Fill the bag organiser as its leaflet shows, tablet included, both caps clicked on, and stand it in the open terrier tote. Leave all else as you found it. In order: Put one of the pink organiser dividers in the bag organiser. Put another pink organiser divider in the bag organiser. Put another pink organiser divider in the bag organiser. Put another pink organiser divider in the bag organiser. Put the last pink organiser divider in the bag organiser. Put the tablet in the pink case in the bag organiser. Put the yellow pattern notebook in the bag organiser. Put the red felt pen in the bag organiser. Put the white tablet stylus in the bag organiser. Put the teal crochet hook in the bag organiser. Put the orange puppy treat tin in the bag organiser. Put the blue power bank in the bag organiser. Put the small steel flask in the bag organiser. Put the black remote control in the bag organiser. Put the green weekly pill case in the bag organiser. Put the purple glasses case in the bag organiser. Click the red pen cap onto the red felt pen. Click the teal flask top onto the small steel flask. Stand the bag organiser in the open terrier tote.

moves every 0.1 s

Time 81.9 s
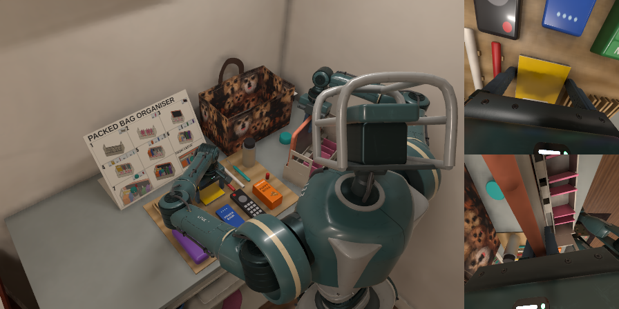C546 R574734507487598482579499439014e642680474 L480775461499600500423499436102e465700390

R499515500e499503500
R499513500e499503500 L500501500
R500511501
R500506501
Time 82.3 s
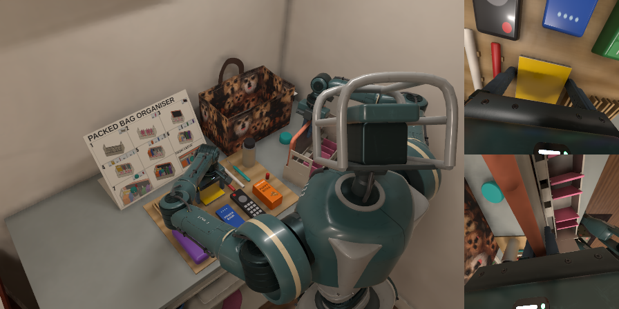C546 R574740507487598482579499439014e642682474 L480775461499600500423499436102e465701390

R500501500
hold
hold
R500499500500500500511 L500500499500500500460
L500500499500500500460
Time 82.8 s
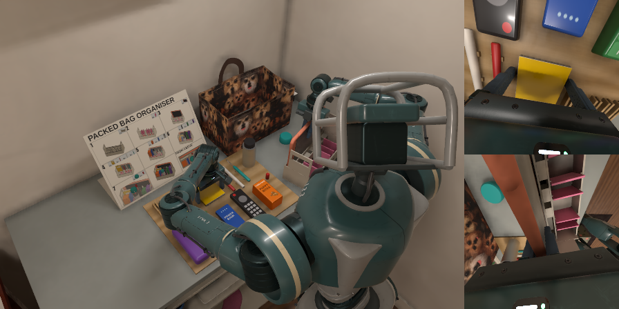C546 R574741507487598482579499439015e642682474 L480775461499600500423499436098e465701390

L499500500500500500460
L500500500500500501460
R500501500 L500500500500500501490
L500500500500500500490
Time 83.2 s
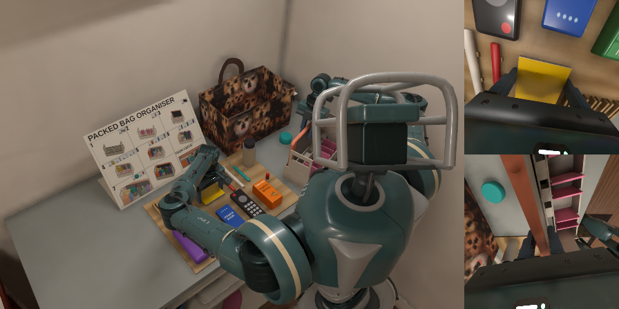C546 R574740507487598482579499439025e642682474 L480775461499600500423499436089e465701390

R500499500 L500498501500500500490
R502487502 L501487501501500501500
R503473505 L503475502504501503500
R505465506 L507470505511502506500
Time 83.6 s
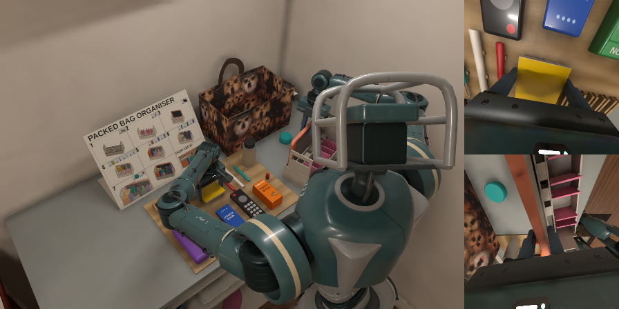C546 R574735508487598482579499439025e642681475 L481770461497600502423499437089e463699389

R503466505 L512471509518504510500
R496472500501502499500 L517473512524505513500e486487489
R486478493501504499500 L520472513528506515500
R471478485502507498500e484489507 L522471513529506516500
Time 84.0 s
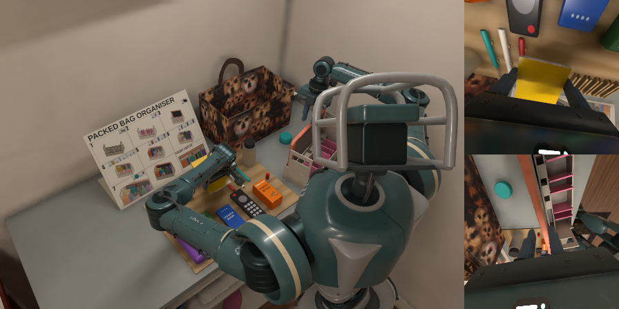C546 R573723508487598483577499437025e641677475 L487758466481592534418504443089e458694385

R458474478502511497500 L522470513529506516500
R450472473503513496500 L522470513529507516500
R447471471503514496500 L522469513530507516500
R446470471503514496500 L523467513530506516500e508509506
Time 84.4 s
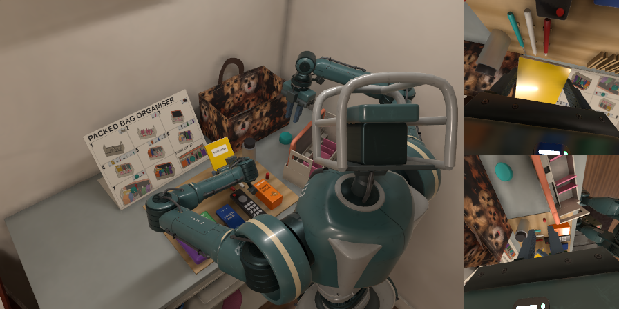C546 R553712498490599489565498424025e627672479 L497746471468563570412507454089e458695385

R447471471503515496500 L524466512530506516500e510508509
R447472471504515496500 L525466511530506516500e513509511
R446473471504514496500 L524467509529506516500e513509511
R446475471503514496500 L521470507525506514500e513507511
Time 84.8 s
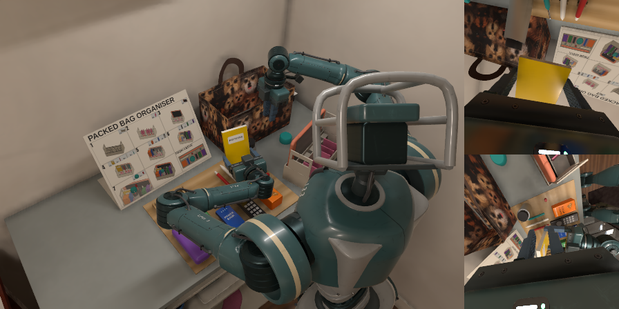C546 R531700486495600496548499412025e605664480 L507732475465521591407504464089e464699389

R449479472503514496500e444478485 L517477505520505511500e510504509
R458484477503511497500 L509487503511502506500
R470490483502508498500 L503495501504501502500
R485496491
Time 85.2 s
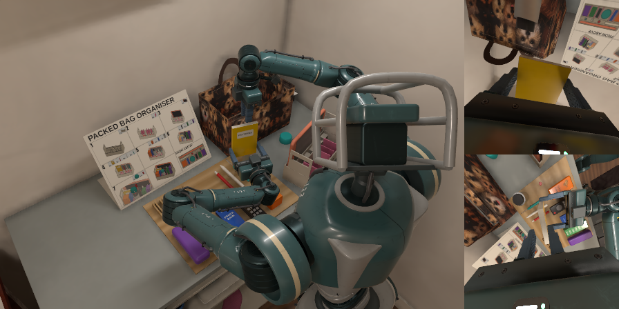C546 R513693476500600500533500406025e585657473 L511726477468500595405500468089e466700392

hold
hold
R500500501
hold
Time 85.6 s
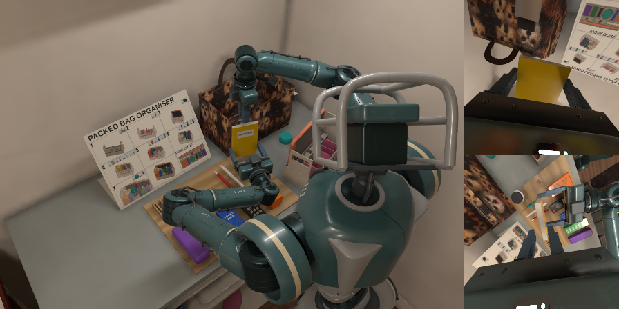C546 R512692476500600500532500405025e584656473 L511726477469500595405500469089e466700391

hold
R503512499500501500503
R506523499499502500500
R505528500
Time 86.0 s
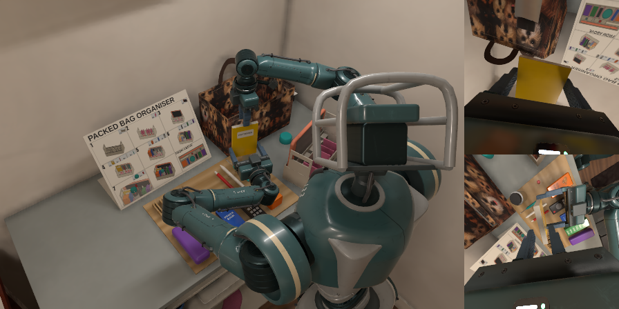C546 R513697476500600500531500405028e585659474 L511725477469500595405500469089e466700391

R502524500
R500515499
hold
hold
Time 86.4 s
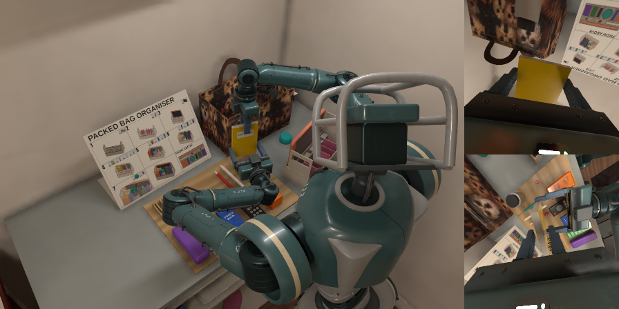C546 R513704476500600499530499405028e586663475 L511726477469500595405500469089e466700391

R500500500
R500500500500500500472
hold
R500500500
hold
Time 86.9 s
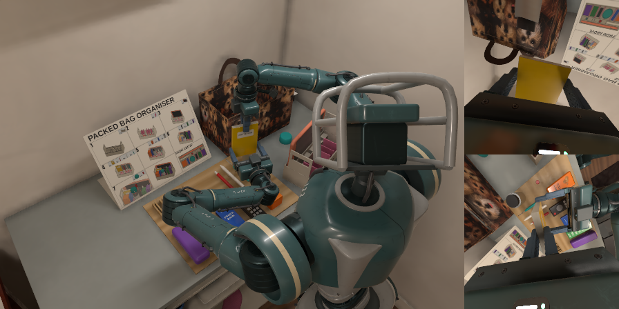C546 R513704476500600499530499405012e586663475 L511726477469500595405500469089e466700391

L500500500
hold
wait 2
L500500500500499500514
hold
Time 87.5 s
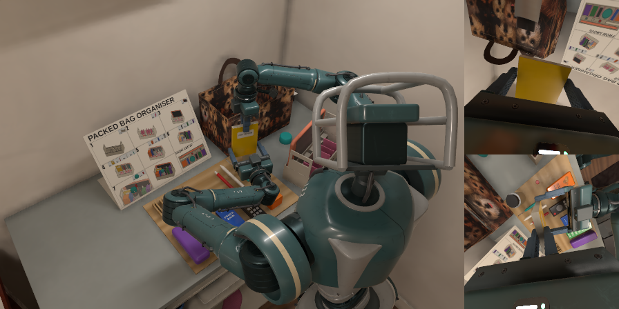C546 R513704476500600499530499405011e586663475 L511725477468500595405500468099e466700392

L500500500500500500500
hold
hold
hold
L502501494
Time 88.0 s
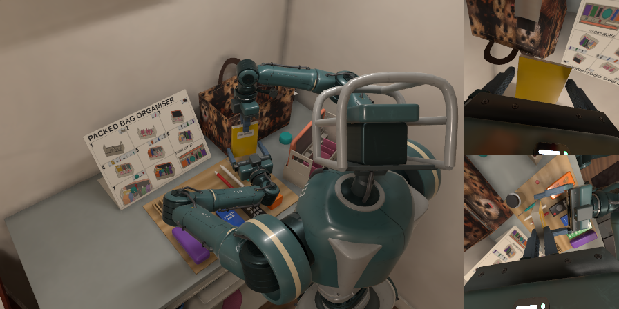C546 R513704476500600499530499405011e586663475 L511725477468500595405500468103e466700392

L505502483499500499500
L504506479495498497500
L499511484489497495500e497501496
R507498502500498501500 L493518493482495491500e496498497
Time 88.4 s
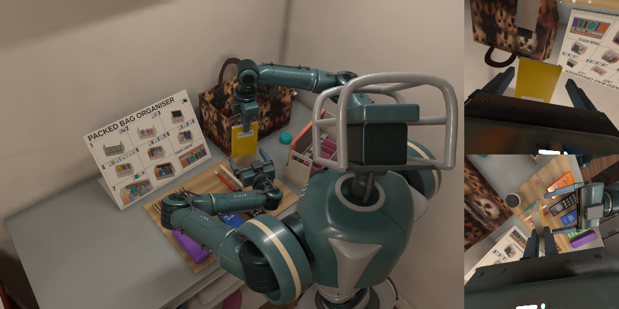C546 R513704476500600499531499405011e586663475 L512729469466512593406502465103e465701390

R519494505501495501500 L488526501476493487500e496498497
R535488509501490501500 L485531504471492484500e497496499
R549484512501486501500e548494510 L484532505469492483500e498494501
R559482514501483501500e557495508 L484531504469491483500e500494503
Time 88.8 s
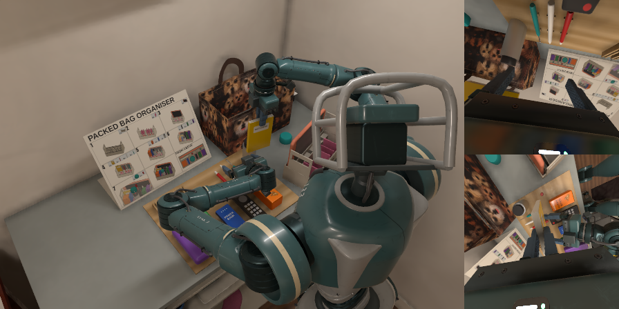C546 R529699480498600501545502411011e600662479 L505742471464555575412506453103e464700389

R562480514502482501500e560497504 L485531503469491483500e503496505
R562481514502481500500e558500499 L487530501469492483500e507497508
R560483514501482500500e556501495 L487529501469492483500
R553487513501484500500 L489525501472492484500
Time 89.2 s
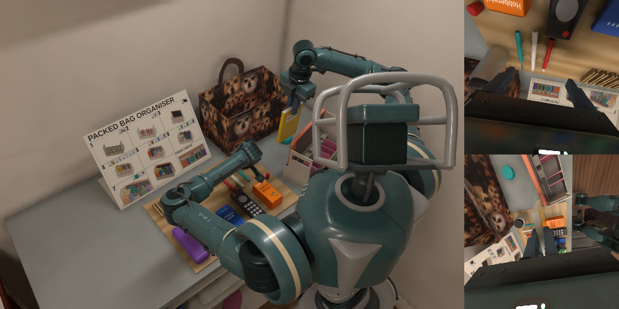C546 R555692485496600503567505426011e624661479 L499754472474589538420502440103e466699392

R541492510501488501500 L492520500477494487500
R529499507501491500500 L496513499485496491500
R522507505501493500500 L498506499493498496500
R518521504500494500500
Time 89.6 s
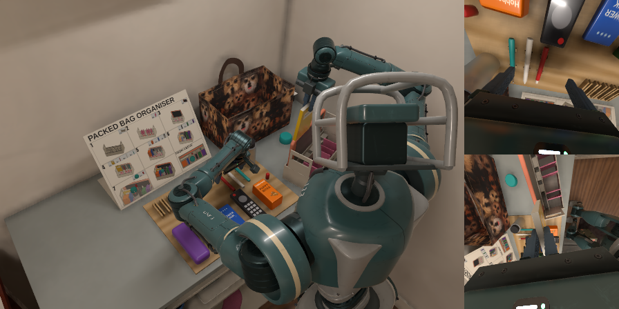C546 R567693488495600504576507435011e637664476 L498758472482596520423499436103e471699396

R515538503500496500500 L500500500500500500500
R512552503500497500500
R507560502500498500500e517519494 L499500500
R504555500e513514495
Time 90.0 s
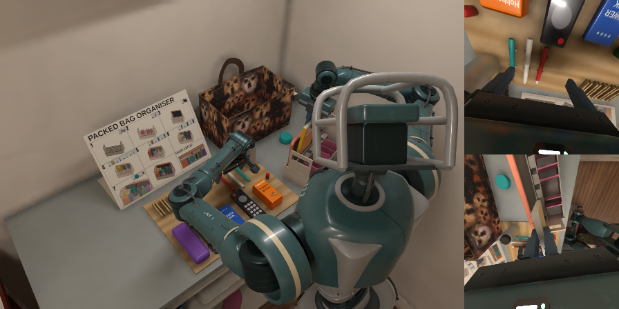C546 R571715489494600503578506438011e645672473 L498758472482596520423499436103e471699396

R502542499500499500500
R501525500
hold
R500502500
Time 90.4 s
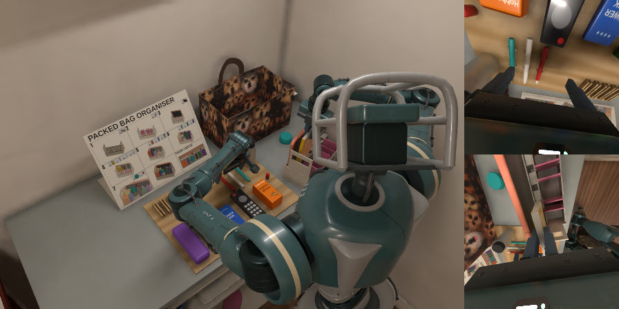C546 R571724489494600503579506438011e647675472 L498758472482596520423499436103e471699396

hold
hold
R498502498 L498509502500500500460
R495505496501500501500 L497517504500500500460
R495509496 L497521504500500500460
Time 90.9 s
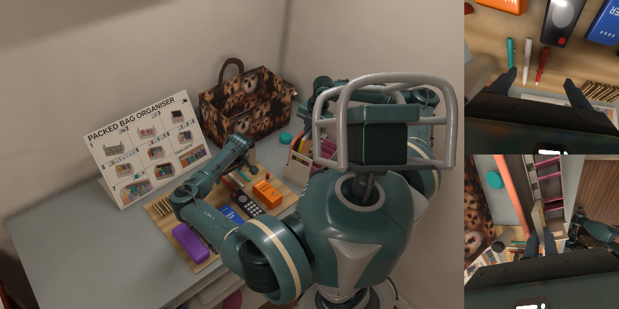C546 R570725488494600504578507438011e647675473 L497762473482596520423499436090e472701396

R497511497 L498519504500501500460
R499512499 L498512502500501500460
R499511501 L499504501500500500460
R499510501 L499500500500500500460
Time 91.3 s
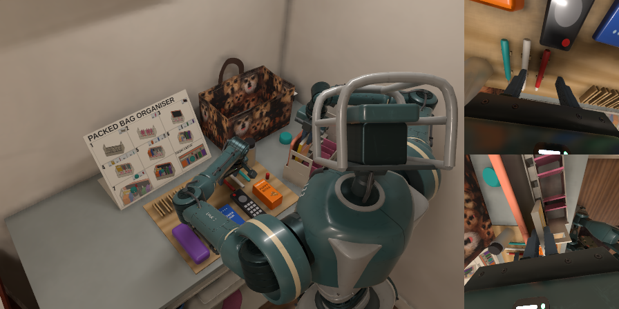C546 R569730488494600504578508439011e646677473 L496767474482596520423499437054e473703396

R499509500
R500505500
hold
hold
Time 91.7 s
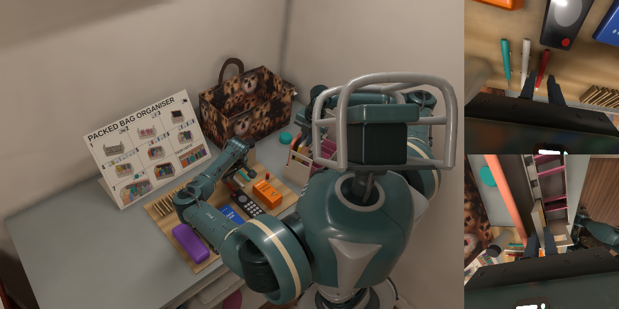C546 R569732488494600504578508438011e646678473 L496767474483596520423499437023e473703396

hold
R500509500 L499507501
R500518500 L498513503
R500523500 L498517503501499500500
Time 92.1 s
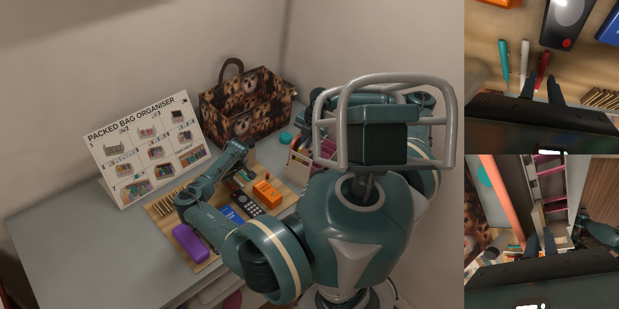C546 R569736488494600504578508438011e646679473 L496770474482596520423499437023e474704396

R499522501500499499500 L499515503
R499521500 L500510501
R499517500500500500500
R500509500
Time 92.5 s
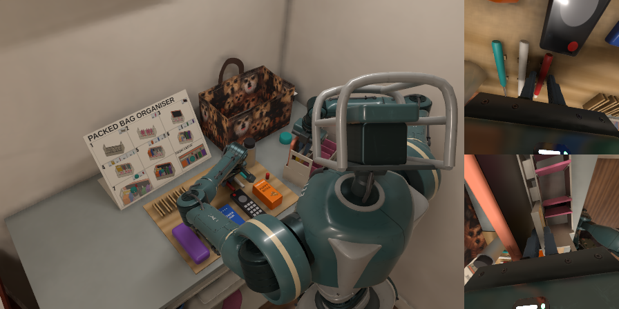C546 R569745488494600504579507439011e645682473 L495774475482596521423500436023e476706396

R500502500 L500499500
hold
R500500500
R500500500500500500510 L500500500500500500476
R500500500500500500506
